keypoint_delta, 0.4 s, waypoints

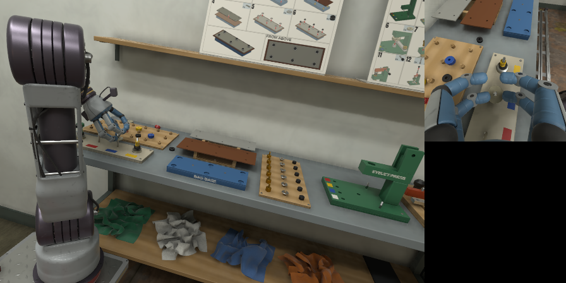R -249 332 790, 70 71 3, 6 -1 -100, 18, tips 18 -19 129, 18 15 128, -18 19 130, -18 -16 129. Base. Camera 379, 6 36 93, 99 -15 0

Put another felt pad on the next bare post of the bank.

R500525500500500495500500504t500502500i500500501m500496499r500501501 B500500500
